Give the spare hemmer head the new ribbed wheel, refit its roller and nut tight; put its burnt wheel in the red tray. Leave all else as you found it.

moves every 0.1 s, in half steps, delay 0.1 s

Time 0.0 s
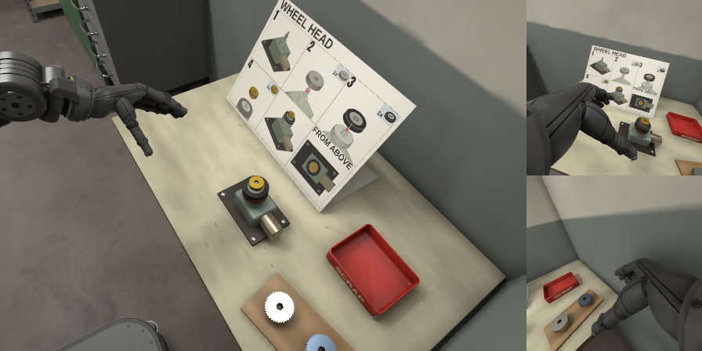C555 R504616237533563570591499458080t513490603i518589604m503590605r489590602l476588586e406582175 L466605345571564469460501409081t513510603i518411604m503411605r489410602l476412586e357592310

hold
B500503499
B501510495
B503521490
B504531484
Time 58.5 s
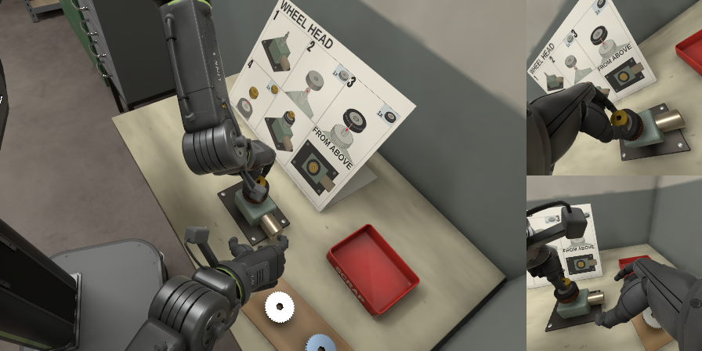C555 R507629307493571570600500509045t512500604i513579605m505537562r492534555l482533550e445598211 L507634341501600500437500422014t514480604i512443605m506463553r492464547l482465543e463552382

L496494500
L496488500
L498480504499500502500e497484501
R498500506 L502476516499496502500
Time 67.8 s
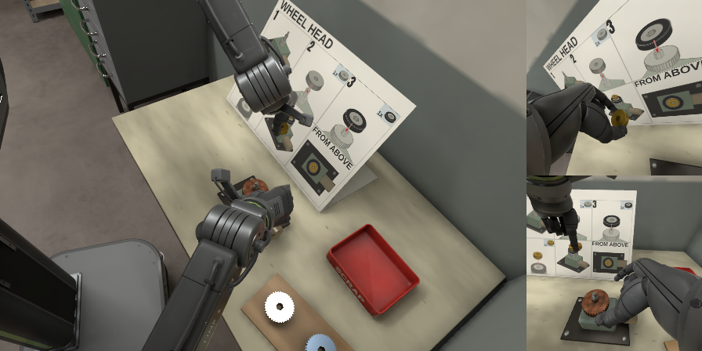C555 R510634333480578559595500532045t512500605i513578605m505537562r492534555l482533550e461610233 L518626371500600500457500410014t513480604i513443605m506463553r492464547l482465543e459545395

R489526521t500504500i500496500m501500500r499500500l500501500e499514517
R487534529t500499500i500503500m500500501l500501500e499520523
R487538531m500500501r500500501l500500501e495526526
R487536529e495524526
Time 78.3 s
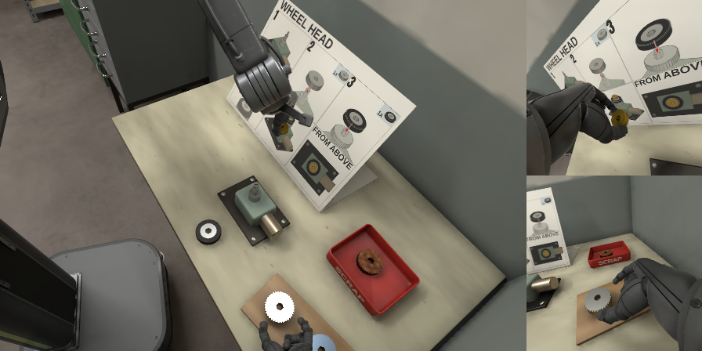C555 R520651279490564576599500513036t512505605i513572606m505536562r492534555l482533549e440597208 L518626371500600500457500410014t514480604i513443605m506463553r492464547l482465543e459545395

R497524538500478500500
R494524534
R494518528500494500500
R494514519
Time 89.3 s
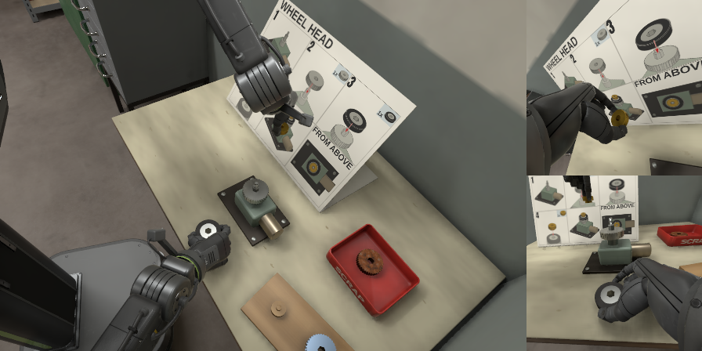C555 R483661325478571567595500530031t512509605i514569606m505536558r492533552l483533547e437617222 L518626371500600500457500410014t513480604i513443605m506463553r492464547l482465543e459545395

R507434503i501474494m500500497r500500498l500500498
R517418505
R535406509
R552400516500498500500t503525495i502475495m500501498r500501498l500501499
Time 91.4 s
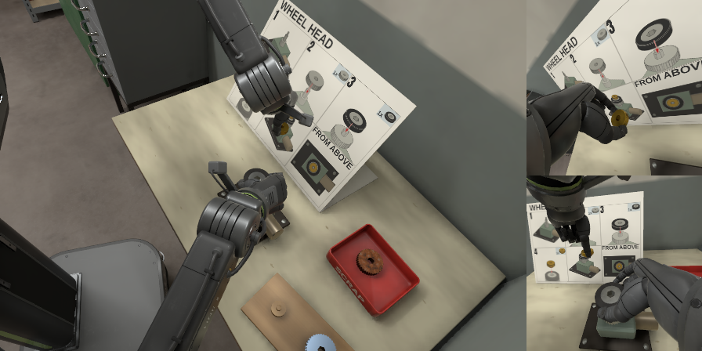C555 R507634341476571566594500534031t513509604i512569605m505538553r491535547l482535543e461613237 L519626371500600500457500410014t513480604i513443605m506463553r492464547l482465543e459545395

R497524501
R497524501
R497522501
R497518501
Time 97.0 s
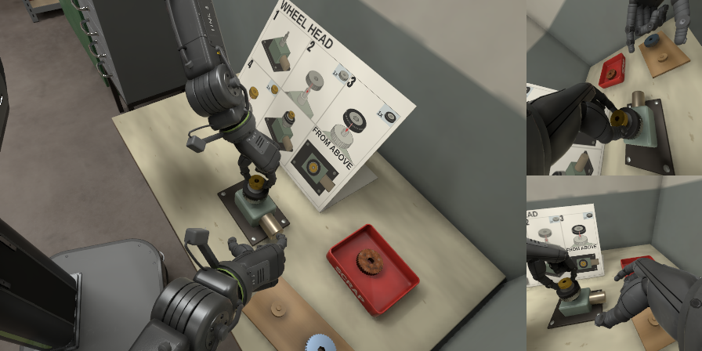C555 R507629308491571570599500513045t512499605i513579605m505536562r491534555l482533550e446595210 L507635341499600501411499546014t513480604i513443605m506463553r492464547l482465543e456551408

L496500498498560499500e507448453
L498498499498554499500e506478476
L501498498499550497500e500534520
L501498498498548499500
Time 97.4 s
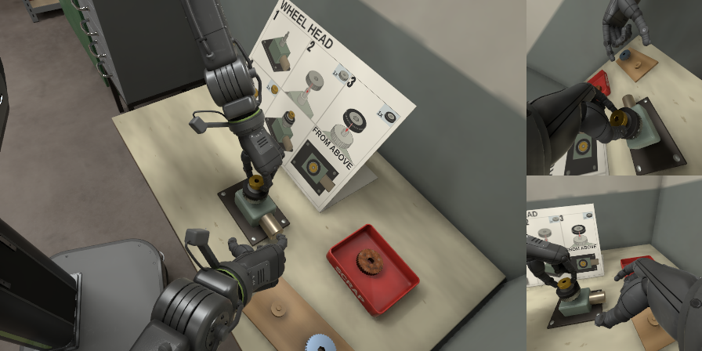C555 R507629307491571570599500513045t512499605i513579605m505536562r491534555l482533550e446595210 L507635341499600501433499574014t513480604i513443605m506463553r492464547l482465543e456543403

L498498499498548499500
L497500501497550501500
L496500500499552502500
L496500498499578502500t500482495i502514496e505590498
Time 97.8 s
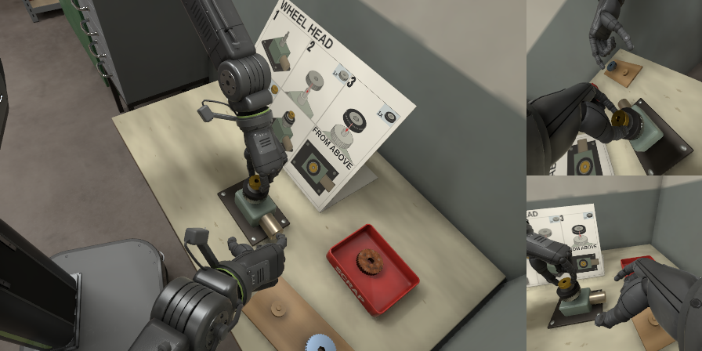C555 R507629308491571570599500513045t512499605i513579605m505536562r491534555l482533550e446595210 L507635341500600501454500589015t515481604i513444605m506463553r492464547l482465543e455556411

L496500498500608500500
L496500498497632501500
L494500498497638501500t499486497i501512497e538560401
L494498498497602503500t499495499i500505499
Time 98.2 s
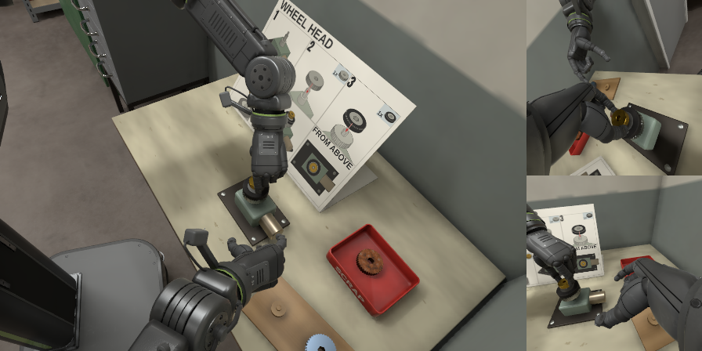C555 R506629307491571570599500513045t512499605i513579605m505536562r491534555l482533550e446595210 L507635341500600502505498600015t515480604i513443605m506463553r492464547l482465543e456570409

L494498498497548501500t500501500i501500500
L496500500500474500500t500502500i501499500
L497500503501414498500t499501500i500498500e475476570
L497500503501376498500t499501500i500498500
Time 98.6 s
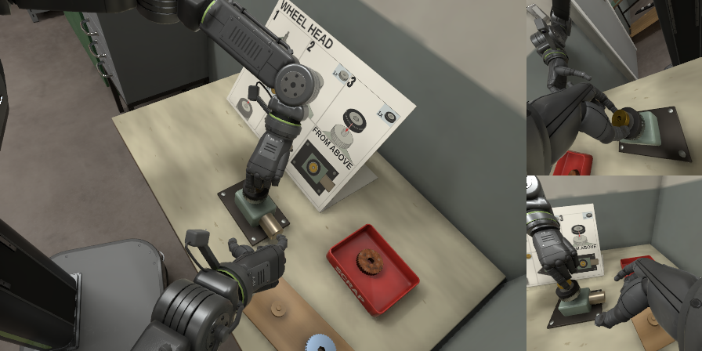C555 R507629307491571570599500513045t512499605i513579605m505536562r491534555l482533550e446595210 L507635340500600500541500591018t516483604i513443605m506463553r492464547l482465543e459574401

Re502500501 L497498503498362499500e471416568
L494496499496384500500
L494494499494416499500t499500500i500498500m500501504r500500502l500500501
L496496500496444500500m500500505r500501503
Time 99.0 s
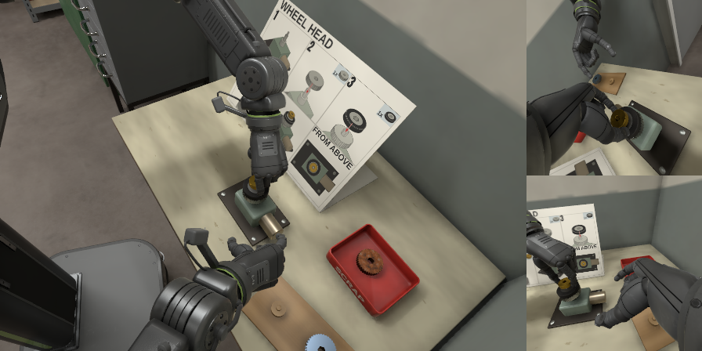C555 R506629308491571570599500513045t512499605i513579605m505536562r491534555l482533550e446595210 L507636341500600502473498596020t515484604i513441605m506463553r492464547l482465543e455564412

L496498500498458499500m500501504r500500503
L497498501500462500500r500500502l500500501
L496498498500464500500r500500502
L495498502500464500500l500500501e510410421
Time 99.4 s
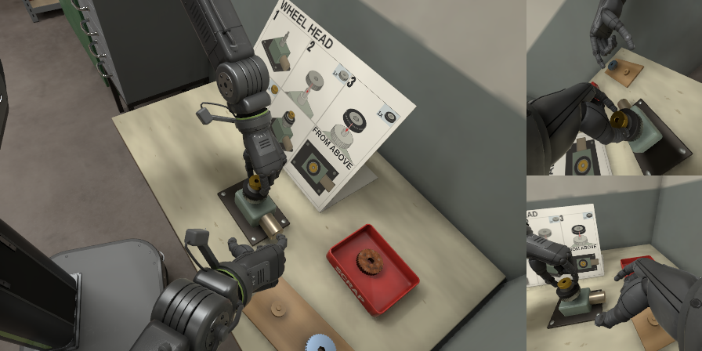C555 R507629308491571570599500513045t512499605i513579605m505536562r491534555l482533550e446595210 L507636341500600500446500584020t514484604i513439605m506464558r492465550l482465544e455552409

L493500501499462502500r500501501l500500501e504448454
L491500501501440503500
L495500502500412500500m500500501
L504494506500384496500t499500500i499499500m499500502r500500502l500500501e504582537
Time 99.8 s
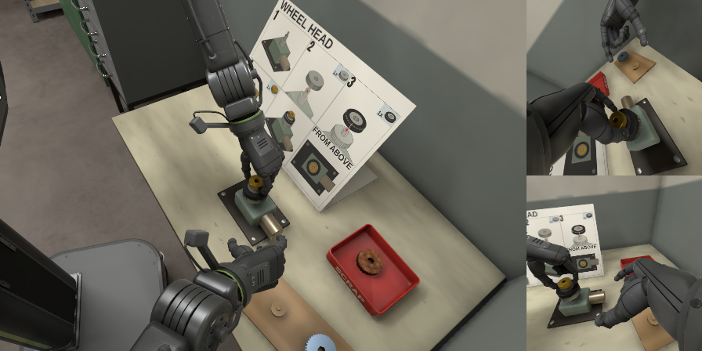C555 R507629307491571570599500513045t512499605i513579605m505536562r491534555l482533550e446595210 L506636340498600501429498571020t514484604i513439605m506464558r492466552l481465545e456543402

L508492506499366493500m499500503l501502503e518554484
L506492501501356494500e530532441
L501496498500352496500r500500501l500500501e535530417
L498496499502350496500t499495500i500505500m500499502r500500502l500500502e535512393
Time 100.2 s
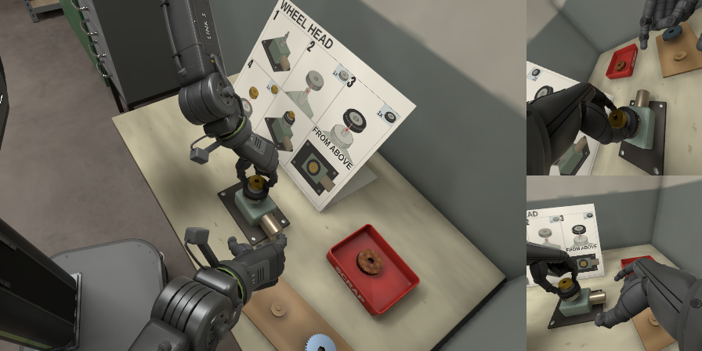C555 R507629308491571570599500513045t512499605i513579605m505536562r491534555l482533550e446595210 L507636341498600500400498509020t513484604i512438605m505464560r492466554l482467548e458553404

L496498500503350499500e530498374
L495498502503378499500e521486385
R497498503 L496496500504428500500t501498500i501502500
L496498500503498499500t501492498i501508498m500500499r500500498l500500499e501494487
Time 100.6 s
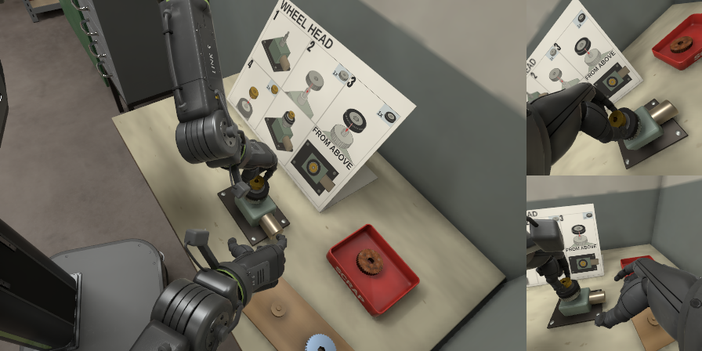C555 R507629307491571570599500513045t512499605i513579605m505536562r491534555l482533550e446595210 L507636341500600499425499434016t512481604i512441605m505463562r492466556l482467550e463554387

L495498502502564501500t502485496i502515496m500500497l500500498
L495500502500612500500t502487497r500500497l501500498e482488582
L495498502500636500500t500487497i502515496m500500497l501500498e473518619
L495498502500646500500t499485496i502516495m500500497r500500498l501500498e465530628
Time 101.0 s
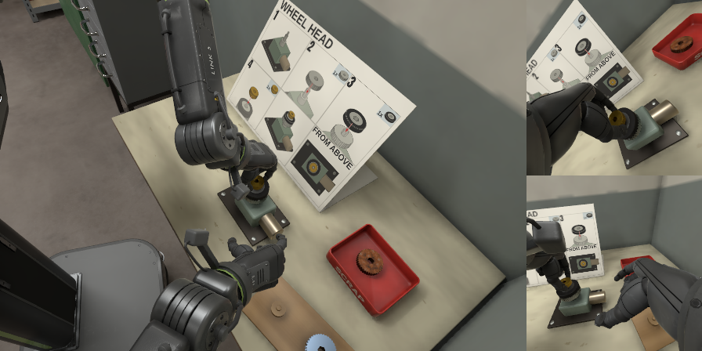C555 R507629308491571570599500513045t512499605i513579605m505536562r491534555l482533550e446595210 L507636341500600500415500448014t514479604i513442605m505463560r492466553l482467548e462552389

L497498503500650500500t499483495i503518495r500500498l500500498
L497498503499638497500m500500497r500500498l500500498
L497498503499616497500t499483495r500500498l500500498
L497498503496594498500e488456508
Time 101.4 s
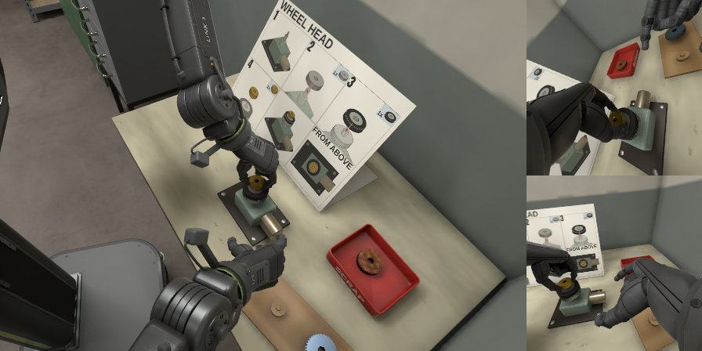C555 R506629308491571570599500513045t512499605i513579605m505536562r491534555l482533550e446595210 L507636341499600501403498526013t514479604i514443605m505463556r492466551l482467546e457554407

L497500503497582501500m500500498r499500498l500499498e500440474
L500498504498574499500e505452467
L503496503499564497500
L506496502497558497500m500499499r500499499l500499499
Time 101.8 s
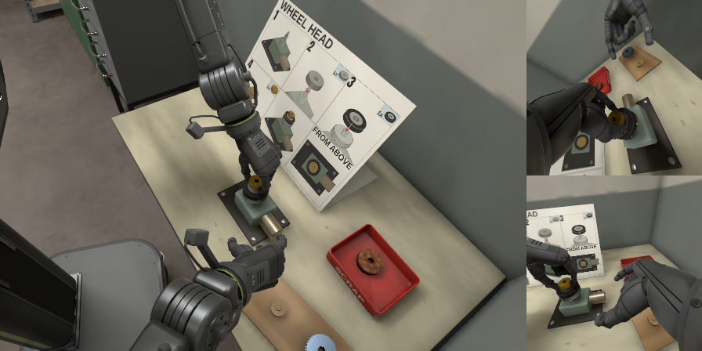C555 R507629307491571570599500513045t512499605i513579605m505536562r491534555l482533550e446595210 L506636341498600501428498570013t512478604i514443605m505463554r491466549l482466544e456547406

L504498502496556498500
L503498503498558499500
L503498503498566499500
L501498503498592499500i501516495r500499499e504596495
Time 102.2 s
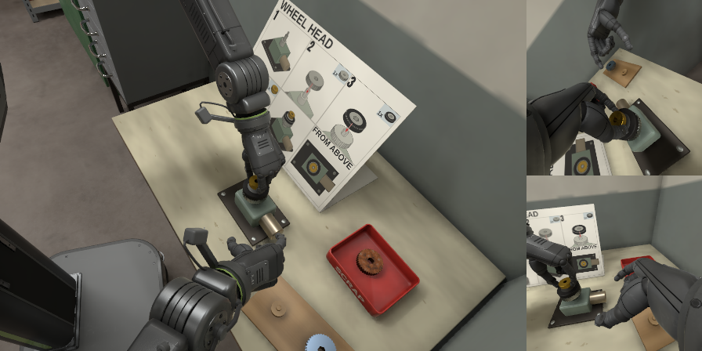C555 R506629308491571570599500513045t512499605i513579605m505536562r491534555l482533550e446595210 L506636341500600501454499589014t515480604i514444605m505462553r492465548l482465543e455558412

L501498503497618501500
L501498503497638501500
L502498501495634502500e540550395
L500498500495594502500
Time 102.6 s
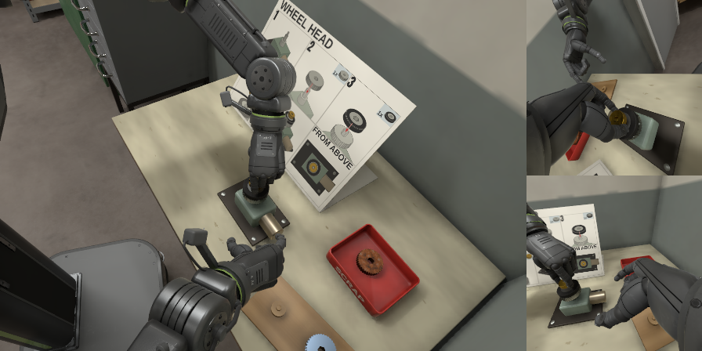C555 R506629308491571570599500513045t512499605i513579605m505536562r491534555l482533550e446595210 L506636341500600503510497599014t516479604i514443606m505462553r492464547l482465543e456572408

Lt495485496i501516495
L501496498497520501500
hold
Lt495486496i502515495
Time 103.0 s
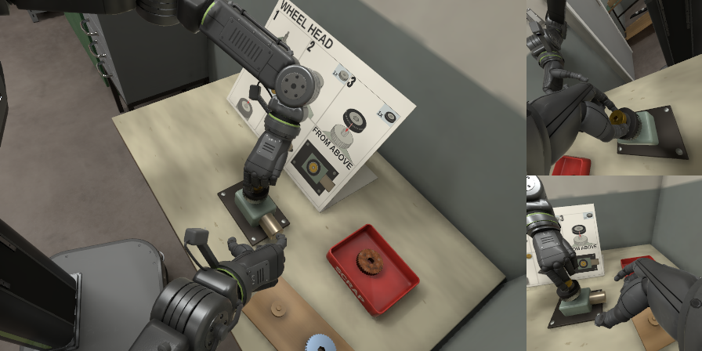C555 R506629308491571570599500513045t512499605i513579605m505536562r491534555l482533550e446595210 L506636341500600500549500587014t516479604i513443606m505462553r492464547l482465543e460575399

Li502514495
Lt495488497i501513496
L501498498499496497500t498495499i500506499
L501498498499488497500t500501500i499500500
